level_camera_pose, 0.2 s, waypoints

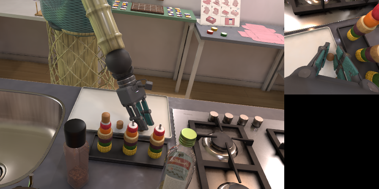R 68 554 634, 45 82 -34, -60 0 -80, 23. Base. Camera 592, 6 56 82, 99 -11 0
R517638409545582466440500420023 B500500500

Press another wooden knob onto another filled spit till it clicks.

R516634407545582466440499420014
